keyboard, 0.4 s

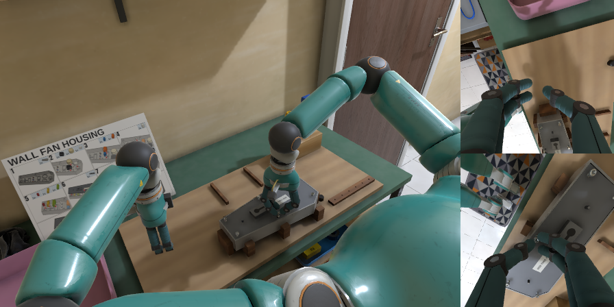R 87 616 554, -3 100 1, -92 -3 39, 3, tips 0 -12 146, 12 8 147, -12 8 146. L -197 561 428, 0 100 0, -25 0 97, 16, tips 0 17 146, 12 -16 147, -12 -15 146. Base. Camera 736, -5 60 80, 100 7 0

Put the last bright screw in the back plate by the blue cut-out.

R> a2 f2 w1 x3
